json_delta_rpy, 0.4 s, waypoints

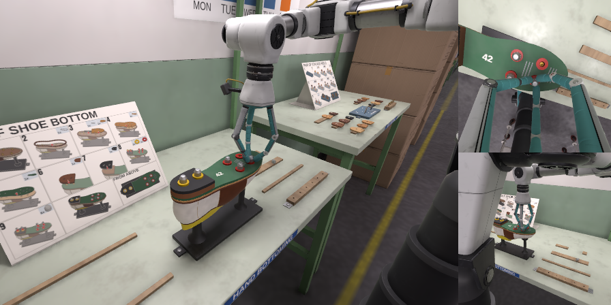R 435 -31 189, 0 0 -100, -44 -90 0, 11, tips 0 -11 199, 12 3 199, -8 9 199. Base. Camera 242 495 482, 39 -80 -45, -89 -46 5

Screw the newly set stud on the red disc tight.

{"arm": {"position": {"x": 0.3, "y": -0.5, "z": -0.1}, "rotation": {"roll": 0.1, "pitch": 0.1, "yaw": -19.4}, "grip": 0.00, "thumb": {"thumb_x": 0.0, "thumb_y": 16.0, "thumb_z": -6.0}, "index": {"index_x": -22.5, "index_y": -2.8, "index_z": -8.3}, "middle": {"middle_x": 12.5, "middle_y": -20.2, "middle_z": -8.1}}, "base": {"forward": -0.1, "left": -0.4, "turn_left": 0.0}}
